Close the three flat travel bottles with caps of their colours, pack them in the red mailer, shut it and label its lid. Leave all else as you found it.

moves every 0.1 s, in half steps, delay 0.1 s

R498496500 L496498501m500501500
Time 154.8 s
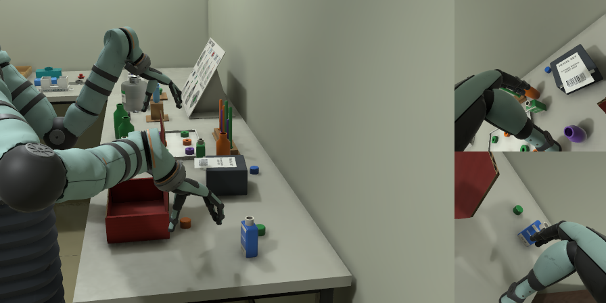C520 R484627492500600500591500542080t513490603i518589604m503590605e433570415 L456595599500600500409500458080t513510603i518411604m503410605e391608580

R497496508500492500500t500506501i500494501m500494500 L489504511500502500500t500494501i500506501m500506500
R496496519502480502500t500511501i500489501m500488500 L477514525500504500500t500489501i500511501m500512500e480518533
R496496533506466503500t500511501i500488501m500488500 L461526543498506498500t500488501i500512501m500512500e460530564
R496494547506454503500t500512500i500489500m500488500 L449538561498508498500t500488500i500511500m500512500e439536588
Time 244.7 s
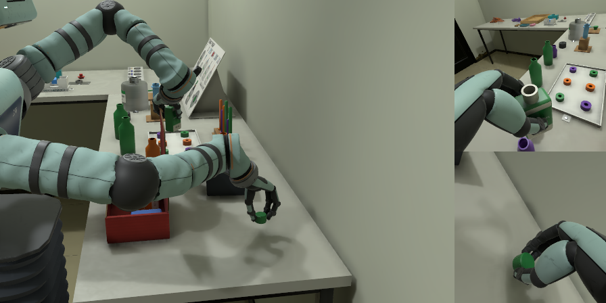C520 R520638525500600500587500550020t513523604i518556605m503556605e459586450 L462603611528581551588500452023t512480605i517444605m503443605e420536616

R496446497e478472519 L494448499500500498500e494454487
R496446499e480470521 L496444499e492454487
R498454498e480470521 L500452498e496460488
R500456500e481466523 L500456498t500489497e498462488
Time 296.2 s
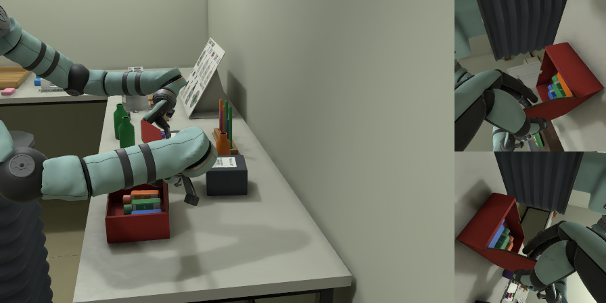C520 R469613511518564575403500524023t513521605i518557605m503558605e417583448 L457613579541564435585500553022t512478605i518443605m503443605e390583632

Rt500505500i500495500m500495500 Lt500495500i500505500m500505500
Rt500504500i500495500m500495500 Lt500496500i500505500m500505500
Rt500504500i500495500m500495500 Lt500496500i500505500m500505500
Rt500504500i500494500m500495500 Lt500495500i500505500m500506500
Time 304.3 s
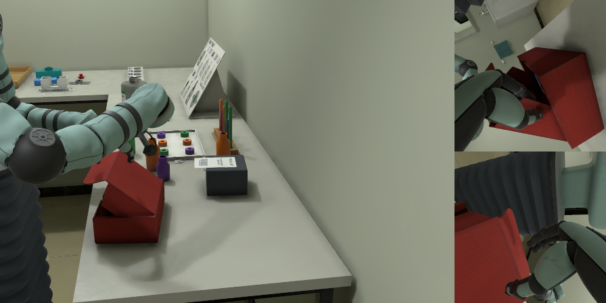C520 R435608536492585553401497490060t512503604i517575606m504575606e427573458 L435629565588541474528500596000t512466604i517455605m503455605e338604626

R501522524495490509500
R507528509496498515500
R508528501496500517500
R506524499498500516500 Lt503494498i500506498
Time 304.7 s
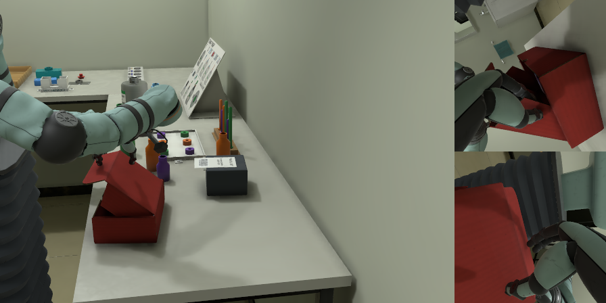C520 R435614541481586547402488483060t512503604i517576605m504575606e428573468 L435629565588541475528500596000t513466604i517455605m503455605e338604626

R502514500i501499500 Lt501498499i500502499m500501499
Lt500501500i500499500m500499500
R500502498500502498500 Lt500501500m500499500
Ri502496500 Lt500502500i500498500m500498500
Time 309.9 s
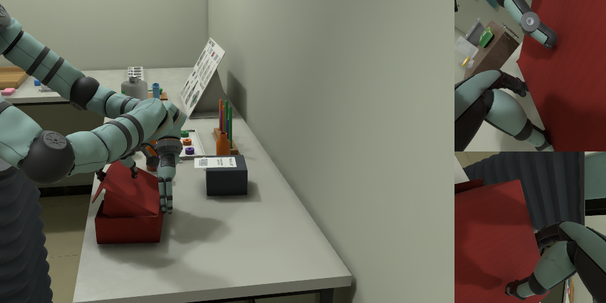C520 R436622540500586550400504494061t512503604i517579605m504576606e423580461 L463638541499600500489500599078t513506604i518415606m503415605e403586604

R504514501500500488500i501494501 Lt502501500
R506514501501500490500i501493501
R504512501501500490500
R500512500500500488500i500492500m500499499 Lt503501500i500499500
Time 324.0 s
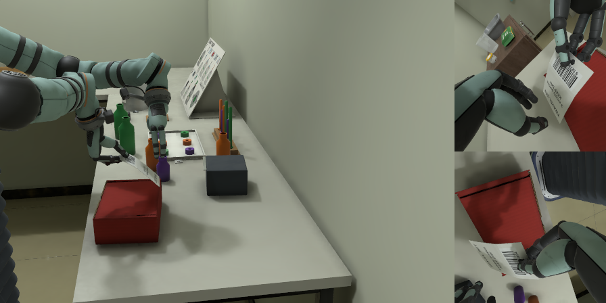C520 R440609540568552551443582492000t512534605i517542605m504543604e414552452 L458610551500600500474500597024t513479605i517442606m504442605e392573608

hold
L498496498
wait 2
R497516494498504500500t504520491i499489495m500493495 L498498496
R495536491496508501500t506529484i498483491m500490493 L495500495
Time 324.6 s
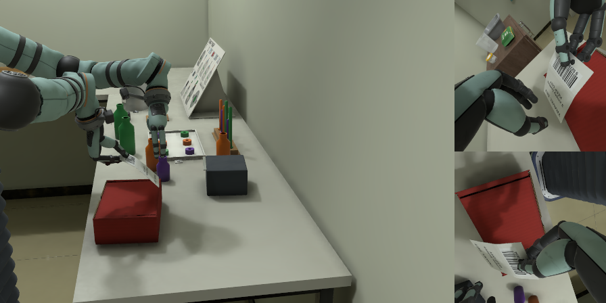C520 R440610540568552551443582492000t512534605i517542605m504543604e414553452 L458609550500600500474500597024t513479605i517442606m504442605e392573608

R487540492496508499500i498481491 L493512489
R481538494t506529484i498480490m500490494 L490524481
R477536495498502500500m499489494 L487532475
R475532497 L487536473
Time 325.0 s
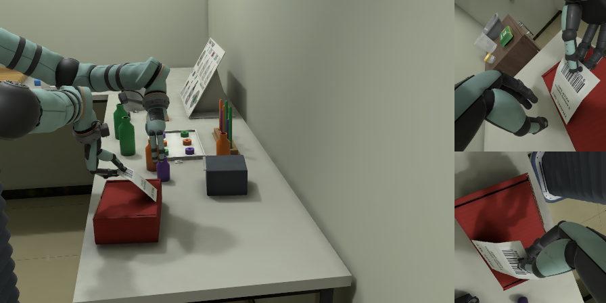C520 R437619538571553546443582492000t513535604i518542605m504543604e412559453 L457614548500600500474500597024t513479605i517442606m504442605e391576606

R475532497 L486538472
R475532497 L487536473
R480524499i497482490m498488493 L487538477
R488514498 L488542485
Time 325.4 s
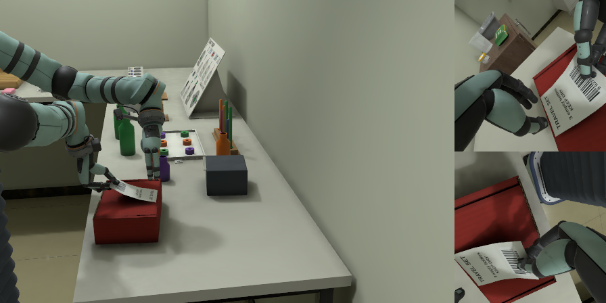C520 R433626538571554546443582492000t514535604i518542605m507543604e411563453 L455622542500600500474500597024t513479605i517442606m504442605e390580604

R492506497 L491536493
R496500499m501491494 L492528499
L494520499
Rt504523489i498486493m502494496 L498514498
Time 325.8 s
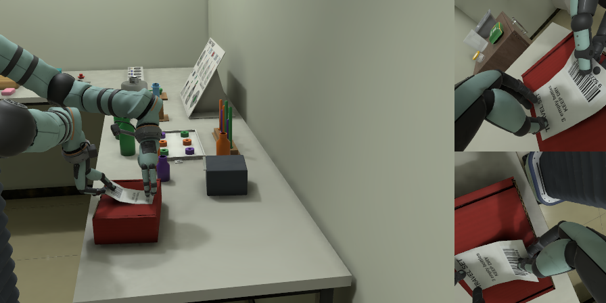C520 R431629538571554546443582492000t513535604i518542605m502542603e410564453 L453630541500600500474500597024t513479605i517442606m504442605e387584601

Rt501508497i499495498m501498499 L498508498
Rt500499500i500501500m501500500
Rt500498500i500501500m500501500 Li501500500
Rt500498500i500502500m500501500
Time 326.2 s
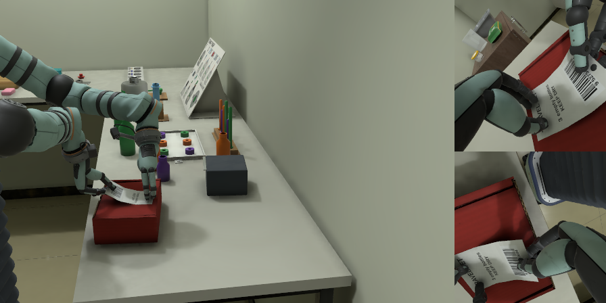C520 R431628538571554546443582492000t513534605i518543606m502543604e410564453 L453632540500600500474500597024t513479605i517442605m504442605e387584601

Rt500498500i500503500m499502500
Rt500495500i500509501m499506500
Rt500494500i500511500m500509500
Ri500510499m501509500
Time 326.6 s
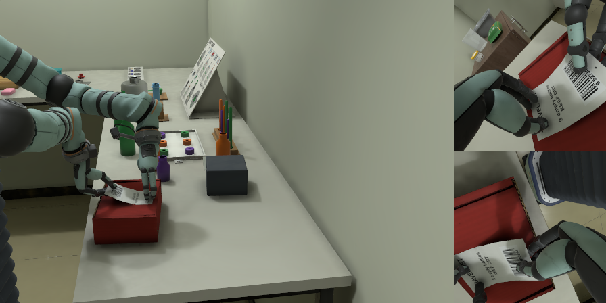C520 R431629538571554546443582492005t513530605i518548606m502548604e410564453 L453632540500600500474500597024t513480605i518442605m504442605e387584601

Ri500503500m501507501 Lt499499499
Ri500499500m501504501
Rm502502500
R496496499m502500500 Lt499498500
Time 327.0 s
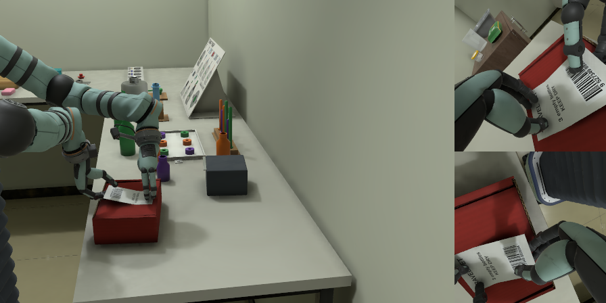C520 R431629538571554546443582492016t513527605i518554605m503556605e410564453 L453632540500600500474500597024t513479604i518443605m504443605e387584600

R481496496i500499500m500496500
R463498497
R453498496 L498504500502498500500
R455500496m500498500 Lm500499501
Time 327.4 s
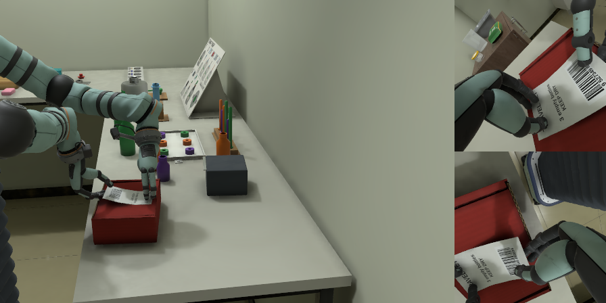C520 R427628538571554546443582492014t513526605i518552605m504554605e410565453 L453632540500600499474500597023t513479604i518443605m504443605e387584601

R463514497
R472530500 L498506500
R480538501 L496506501i499499500
R490540499
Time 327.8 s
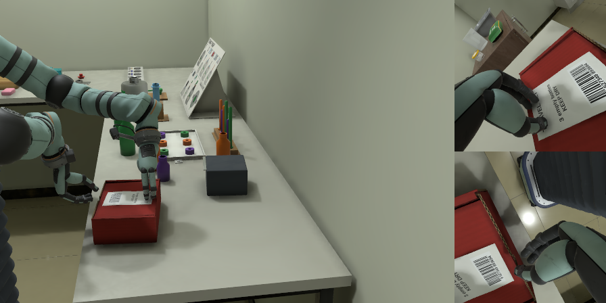C520 R418633537571554546443582492013t513526605i518552605m504552605e408570453 L453632540500600500473500596023t513479604i518443605m503443605e387585601

R498530500 L492506501
R504520499 L490506501t500500501
R510510499 L488506500
R514502500 L484506498
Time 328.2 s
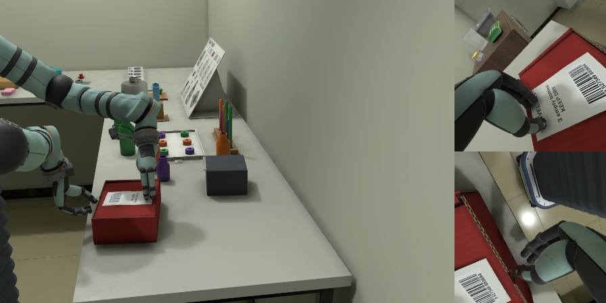C520 R418640537571554546443582492013t513526605i518552605m504552605e406573454 L452632540500600500473500596022t511478604i517442605m503443605e387585601

R512498500t500499500 L478506499t503502500i501500500
L474506499t504502500
Rt501495501 L469506498t505502500
Rt502494502 L464508499t504502500
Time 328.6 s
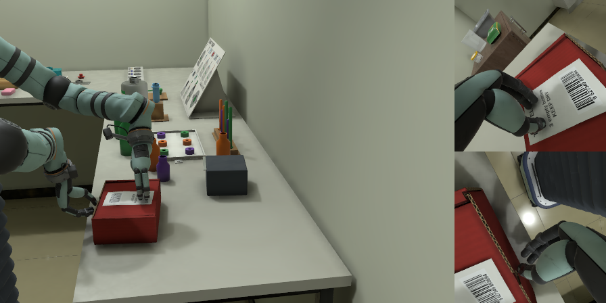C520 R420640537571554546443582492009t511530603i518552605m504552605e406573454 L448632540501600500474500596023t511478604i518442605m503443605e384586603

Rt502493502 L460508499
Rt502492502 L460508499m500498500
Rt503492502 L460508499t503502501
Rt503491502 L459506497m500498501
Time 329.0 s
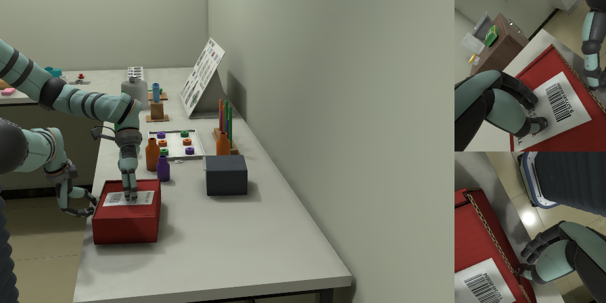C520 R420640537571554546443582492009t511530603i518552605m504552605e406573454 L441632540501600500473500596024t514479604i518442605m503443605e380588607

Rt503491502 L461506497t500501500
Rt503490502 L463504497t500495499i500503500m500501500e477514507
R502496500 L469502498t499493498i500504499m500502499
R496494499t503487502i500503500m500503500 L480496499t499494499m500501500
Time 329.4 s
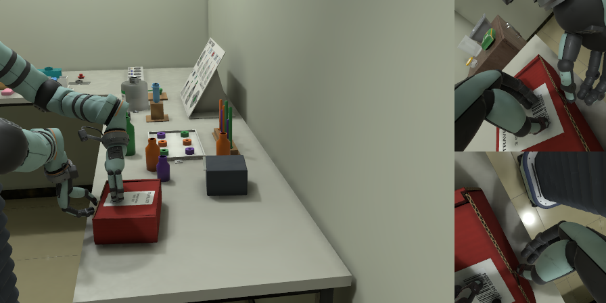C520 R420640538571554546443582492012t513527604i518552605m504552605e406573454 L432633539501600500473500596021t514478604i518444605m503443605e374591610

R483486496t502483501i500508500m500509500 L490478499t499504501i500495501m500495501
R473478491t500484499i500514500m500514500 L499458504t499518502i500483502m500484502
R471460479t498488499i500517500m500517500 L503444520t500526501i500476501m500482501
R475444465t498489499i500518500m500516500 L504436534t500522500i500480500m500483500
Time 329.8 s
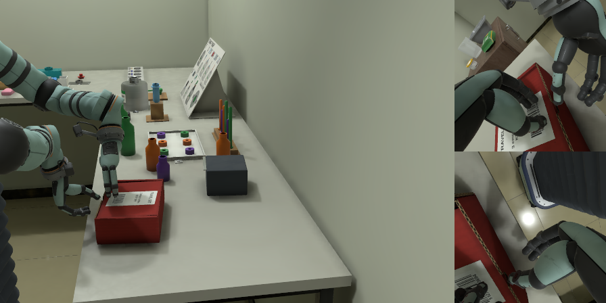C520 R416637536571554546443582492040t515510605i518562606m504563606e407571452 L431627540500600500473500596037t512484605i518435606m503434606e375587614

R480434456t498490500i500515500m500515500 L506432544i500489499m500489499
R486428453 L506432548
R488428453e510458452 L506432548
R488430455 L504436546
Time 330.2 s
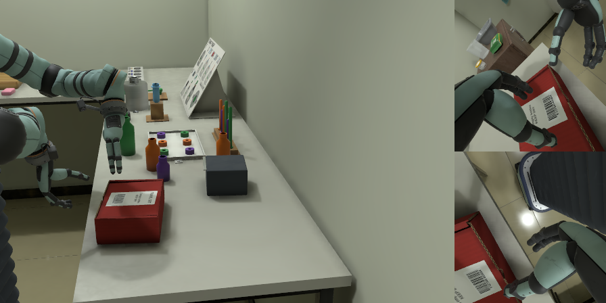C520 R413622527571554546443582492068t512499605i518579606m504579606e410562441 L433612550500600500474500596069t513501605i518420606m503420605e376577623

R489442461 L503446536
R490458471 L503460526
R494476485 L502478512
L499492504
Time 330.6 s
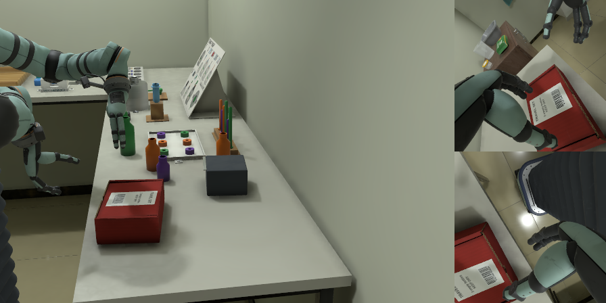C520 R411612519571554546443582492069t512498605i518580606m504580606e411555436 L434602558500600500473500596069t513502605i518420606m503419605e376571628

hold
L498498498
hold
hold
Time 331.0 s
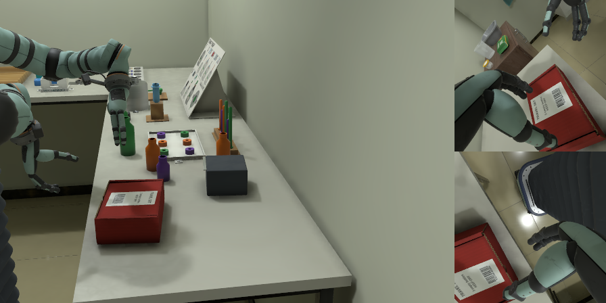C520 R411611519571554546443582492069t512498605i518580606m504580606e411555436 L434602558500600500474500596069t513502605i518420606m503419605e376571628

hold
hold
hold
hold
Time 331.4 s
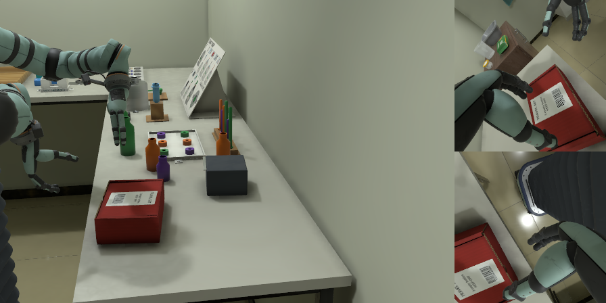C520 R411611519571554546443582492069t512498605i518580606m504580606e411555436 L434602558500600500474500596069t513502605i518420606m503419605e376571628

hold
hold
hold
hold
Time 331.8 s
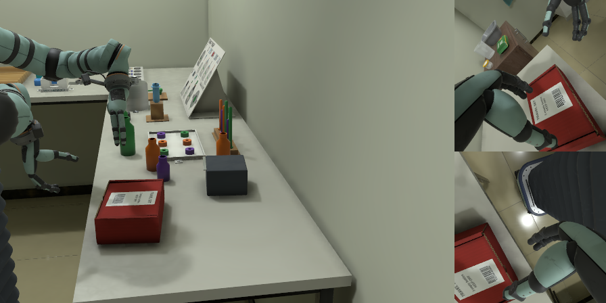C520 R411611519571554546443582492069t512498605i518580606m504580606e411555436 L434602558500600500474500596069t513502605i518420606m503419605e376571628

done
